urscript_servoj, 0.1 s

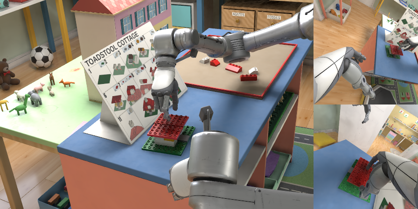R joints 46 43 -29 105 81 -80 -9, 635 -141 76, -13 8 -99, 43 90 2, 38, tips 13 13 129, 17 87 129, 7 47 76, -11 44 68. L joints 51 69 -41 75 -62 81 -157, 603 299 176, -53 -63 -57, -83 25 50, 104, tips 9 10 133, 25 -112 135, 6 -113 135, -11 -113 131. Torso joints 591. Base. Camera 719 974 716, -3 -88 -48, -100 7 -7
servoj([0.7951, 0.7508, -0.5037, 1.8399, 1.4133, -1.3900, -0.1499]) # right
rq_move(163) # right
set_thumb([0.013, 0.013, 0.129]) # right
set_index([0.017, 0.087, 0.129]) # right
set_middle([0.007, 0.047, 0.076]) # right
set_ring([-0.011, 0.044, 0.068]) # right
servoj([0.8892, 1.1993, -0.7138, 1.3064, -1.0793, 1.4172, -2.7377]) # left
rq_move(0) # left
set_thumb([0.009, 0.010, 0.133]) # left
set_index([0.025, -0.112, 0.135]) # left
set_middle([0.006, -0.113, 0.135]) # left
set_ring([-0.011, -0.113, 0.131]) # left
set_torso([0.591])
set_base([0.000, 0.000, 0.0000])

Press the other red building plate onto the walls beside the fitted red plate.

servoj([0.7962, 0.7564, -0.5338, 1.8912, 1.3266, -1.3764, -0.1342]) # right
rq_move(200) # right
set_thumb([0.016, 0.025, 0.122]) # right
set_index([0.017, 0.077, 0.123]) # right
set_middle([0.007, 0.047, 0.080]) # right
set_ring([-0.011, 0.043, 0.072]) # right
set_base([0.000, 0.000, 0.0002])
